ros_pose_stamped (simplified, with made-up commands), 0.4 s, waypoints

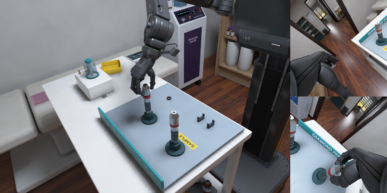R 590 -119 153, -10 -1 -99, 99 -5 -10, 30, tips 13 18 104, 20 60 105, 5 62 105, -9 35 49, -19 34 45. L 482 302 245, 0 0 -100, -100 0 0, 81, tips 13 10 103, 18 -89 104, 3 -89 105, -11 -90 102, -24 -88 86. Base. Camera 898 385 540, -42 -70 -58, -82 57 -10
right_pose: {position: {x: 0.5905, y: -0.1189, z: 0.1526}, orientation: {x: -0.724, y: -0.688, z: 0.039, w: 0.032}}
right_gripper: {position: 0.0301}
right_thumb: {thumb_x: 0.0133, thumb_y: 0.0182, thumb_z: 0.1039}
right_index: {index_x: 0.0199, index_y: 0.0599, index_z: 0.1055}
right_middle: {middle_x: 0.0046, middle_y: 0.0620, middle_z: 0.1053}
right_ring: {ring_x: -0.0088, ring_y: 0.0350, ring_z: 0.0489}
right_little: {little_x: -0.0186, little_y: 0.0343, little_z: 0.0446}
left_pose: {position: {x: 0.4818, y: 0.3018, z: 0.2452}, orientation: {x: 0.707, y: -0.707, z: 0.000, w: 0.001}}
left_gripper: {position: 0.0806}
left_thumb: {thumb_x: 0.0126, thumb_y: 0.0103, thumb_z: 0.1033}
left_index: {index_x: 0.0178, index_y: -0.0890, index_z: 0.1043}
left_middle: {middle_x: 0.0033, middle_y: -0.0895, middle_z: 0.1053}
left_ring: {ring_x: -0.0106, ring_y: -0.0901, ring_z: 0.1021}
left_little: {little_x: -0.0236, little_y: -0.0879, little_z: 0.0857}
base: {forward: 0.0000, left: 0.0000, turn_left: 0.000}

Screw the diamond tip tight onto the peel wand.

right_pose: {position: {x: 0.5914, y: -0.1192, z: 0.1537}, orientation: {x: -0.314, y: -0.944, z: 0.092, w: 0.030}}
right_gripper: {position: 0.0322}
right_thumb: {thumb_x: 0.0129, thumb_y: 0.0169, thumb_z: 0.1038}
right_index: {index_x: 0.0199, index_y: 0.0611, index_z: 0.1055}
right_middle: {middle_x: 0.0051, middle_y: 0.0618, middle_z: 0.1053}
right_ring: {ring_x: -0.0088, ring_y: 0.0342, ring_z: 0.0529}
right_little: {little_x: -0.0186, little_y: 0.0343, little_z: 0.0476}
left_pose: {position: {x: 0.4820, y: 0.3027, z: 0.2445}, orientation: {x: 0.708, y: -0.707, z: 0.000, w: 0.001}}
base: {forward: 0.0000, left: -0.0002, turn_left: 0.000}
